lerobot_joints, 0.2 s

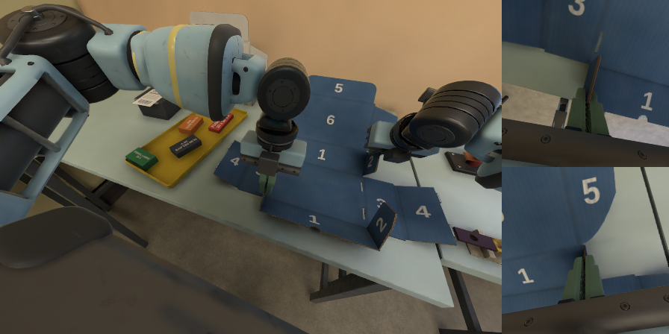R joints 128 35 -91 100 63 -75 64, 644 -153 78, 55 2 -84, 6 -100 2, 3. L joints 139 26 -99 108 111 -86 84, 431 78 76, -16 1 -99, 8 -100 -2, 3. Torso joints 297. Base. Head 22 49. Camera 219 29 394, 61 24 -76, 37 -93 0
{"right_j1.pos": 127.9, "right_j2.pos": 35.4, "right_j3.pos": -91.5, "right_j4.pos": 99.6, "right_j5.pos": 63.3, "right_j6.pos": -75.3, "right_j7.pos": 64.1, "right_grip.pos": 3, "left_j1.pos": 139.4, "left_j2.pos": 26.4, "left_j3.pos": -99.2, "left_j4.pos": 108.4, "left_j5.pos": 111.4, "left_j6.pos": -85.6, "left_j7.pos": 84.0, "left_grip.pos": 3, "t1.pos": 296.5, "forward.pos": 0.0, "left.pos": 0.0, "turn_left.pos": 0.0, "pan.pos": 21.9, "tilt.pos": 49.2}

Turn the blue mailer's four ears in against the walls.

{"right_j1.pos": 128.8, "right_j2.pos": 36.6, "right_j3.pos": -91.8, "right_j4.pos": 102.7, "right_j5.pos": 69.4, "right_j6.pos": -77.2, "right_j7.pos": 63.5, "right_grip.pos": 4, "left_j1.pos": 139.2, "left_j2.pos": 25.9, "left_j3.pos": -100.0, "left_j4.pos": 105.0, "left_j5.pos": 107.1, "left_j6.pos": -84.4, "left_j7.pos": 82.4, "left_grip.pos": 5, "t1.pos": 296.1, "forward.pos": 0.0, "left.pos": -0.1, "turn_left.pos": 0.0, "pan.pos": 21.8, "tilt.pos": 49.2}
